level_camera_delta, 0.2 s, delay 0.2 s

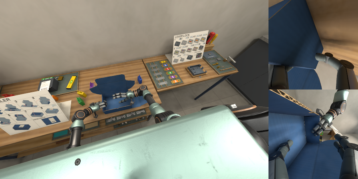R -141 694 317, -95 22 -24, -22 -97 -6, 114, tips 0 -66 145, 12 66 147, -12 66 147. L -267 727 310, 38 60 70, -91 38 17, 16, tips 0 13 126, 12 -20 129, -12 -19 131. Base. Camera 771, 0 86 51, 100 0 0

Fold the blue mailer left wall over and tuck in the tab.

R503505498499500500512t500488496i500500500m500500500 L500511500500500500497t500500500i500504499m500501499 B500500500
